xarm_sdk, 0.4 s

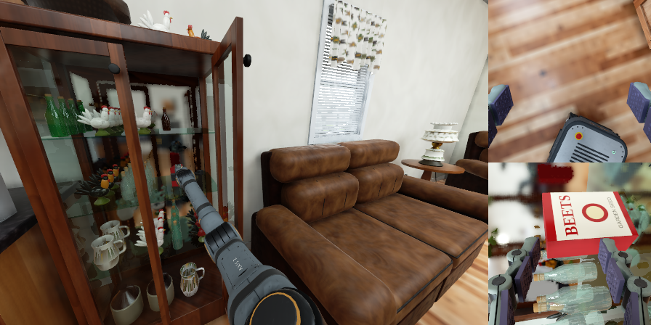R 702 -738 971, 75 -63 -19, -15 13 -98, 59. L 385 329 1002, 45 17 -87, 44 -89 6, 106. Camera 85 -88 1265, 33 -90 -27, -94 -35 0
right.set_servo_cartesian([701.7, -737.7, 971.0, -101.1, 0.2, -129.8])
right.set_gripper_position(471)
left.set_servo_cartesian([385.2, 329.2, 1002.3, 176.1, -28.7, 28.2])
left.set_gripper_position(850)

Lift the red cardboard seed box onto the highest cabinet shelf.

right.set_servo_cartesian([700.7, -741.9, 974.6, -100.3, -9.4, -128.3])
right.set_gripper_position(439)
left.set_servo_cartesian([385.5, 329.2, 1002.1, 176.0, -28.7, 28.3])
